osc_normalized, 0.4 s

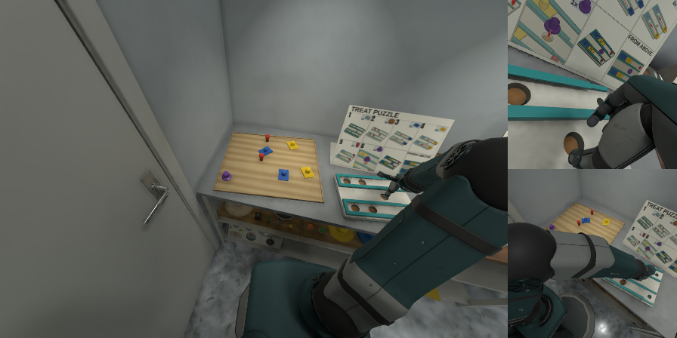R 484 -332 66, 0 -1 -100, 77 -63 0, 21, tips 15 21 125, 15 72 125, 6 43 74. Base. Camera 17 183 678, 64 9 -76, 14 -99 0

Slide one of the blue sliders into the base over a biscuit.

[0.065, 0.492, 0.101, -0.064, 0.047, 0.338, 0.55, 0.000, 0.000, 0.000, 0.000, 0.000, 0.000, 0.000, 0.000, 0.000, 0.000, 0.000, 0.000]
